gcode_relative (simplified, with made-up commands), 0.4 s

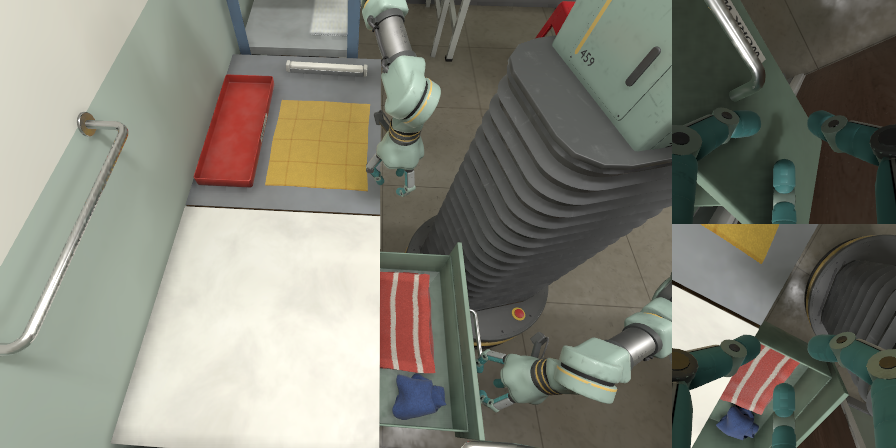R 410 -40 891, 0 0 -100, -97 25 0, 41, tips 0 -28 146, 25 15 146, -25 14 147. L 299 397 715, 31 -9 -95, -92 24 -32, 40, tips 0 28 147, 24 -14 146, -25 -14 146. Base. Camera 628 407 1556, -9 -48 -88, -98 20 -1

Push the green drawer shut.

T1 G91 G1 X-1.2 Y0.2 Z0.6 A0.0 B0.0 C0.0 S40.9
T2 G91 G1 X71.4 Y-19.0 Z-0.4 A-2.4 B-9.1 C0.1 S40.3
T2 M100 (index) 0.3 1.5 0.0
T2 M100 (middle) -1.7 1.6 0.3
M100 (base) -0.6 0.1 0.1
